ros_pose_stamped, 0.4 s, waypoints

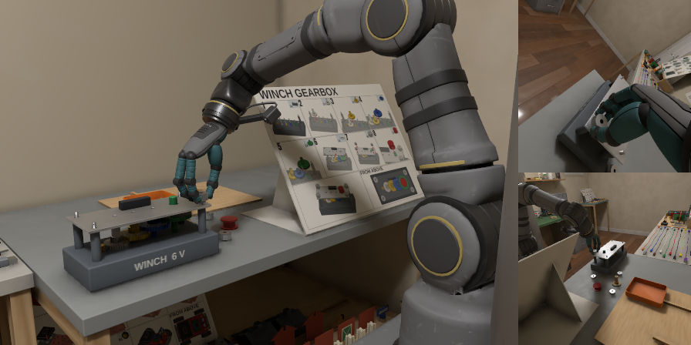R 447 91 103, 0 0 -100, -3 100 0, 15, tips 13 26 104, 20 54 105, 5 54 105. Base. Camera -160 508 290, 73 -65 -20, -67 -75 -1
pose: {position: {x: 0.4466, y: 0.0915, z: 0.1032}, orientation: {x: 0.014, y: -1.000, z: -0.001, w: 0.001}}
gripper: {position: 0.0151}
thumb: {thumb_x: 0.0129, thumb_y: 0.0261, thumb_z: 0.1041}
index: {index_x: 0.0203, index_y: 0.0537, index_z: 0.1052}
middle: {middle_x: 0.0047, middle_y: 0.0538, middle_z: 0.1048}
base: {forward: 0.0000, left: 0.0000, turn_left: 0.000}

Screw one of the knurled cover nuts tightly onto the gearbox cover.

pose: {position: {x: 0.4460, y: 0.0920, z: 0.1035}, orientation: {x: -0.242, y: -0.970, z: -0.001, w: 0.001}}
gripper: {position: 0.0004}
thumb: {thumb_x: 0.0139, thumb_y: 0.0406, thumb_z: 0.0996}
index: {index_x: 0.0183, index_y: 0.0448, index_z: 0.1027}
middle: {middle_x: 0.0047, middle_y: 0.0473, middle_z: 0.1027}
